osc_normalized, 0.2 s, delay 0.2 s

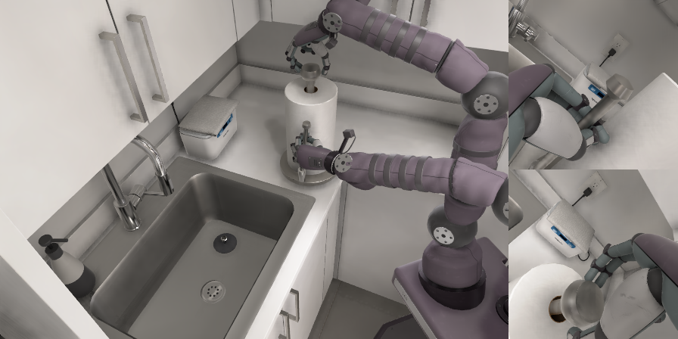R 252 -655 381, -16 -17 -97, 72 -70 0, 60, tips 15 4 140, 24 79 140, 6 79 140, -9 32 70, -22 32 62. L 300 -589 202, -22 -95 -23, -97 23 -1, 0, tips 13 -52 134, 19 -34 137, 3 -40 140, -12 -42 136, -28 -59 120. Camera 663 267 975, -16 -70 -70, -95 31 -9

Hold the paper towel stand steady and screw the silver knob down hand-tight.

[-0.001, 0.001, 0.002, 0.000, 0.000, 0.000, 0.12, -0.003, 0.034, -0.003, -0.003, -0.011, -0.002, 0.000, -0.017, -0.004, 0.000, 0.000, 0.000, 0.000, 0.000, 0.000, 0.000, 0.000, 0.000, 0.000, 0.000, 0.000, 1.00, 0.000, 0.000, 0.000, 0.000, 0.000, 0.000, 0.000, 0.000, 0.000, 0.000, 0.000, 0.000, 0.000, 0.000, 0.000]
